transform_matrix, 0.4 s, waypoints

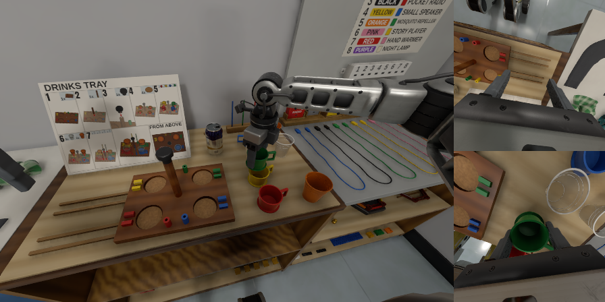R 456 -189 101, -1 0 -100, 65 -76 0, 65. L 345 300 242, 0 0 -100, 0 100 0, 76. Base. Head -13 41. Camera 122 -19 445, 73 -16 -66, -22 -98 0
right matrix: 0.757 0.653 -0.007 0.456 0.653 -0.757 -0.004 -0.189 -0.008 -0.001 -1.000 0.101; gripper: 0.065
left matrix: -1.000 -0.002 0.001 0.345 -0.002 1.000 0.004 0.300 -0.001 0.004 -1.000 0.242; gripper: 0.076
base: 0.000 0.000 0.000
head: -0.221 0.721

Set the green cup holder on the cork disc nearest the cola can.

right matrix: 0.737 0.676 -0.007 0.475 0.676 -0.737 0.001 -0.036 -0.005 -0.005 -1.000 0.098; gripper: 0.056
left matrix: -1.000 -0.002 0.001 0.345 -0.002 1.000 0.003 0.300 -0.001 0.003 -1.000 0.242
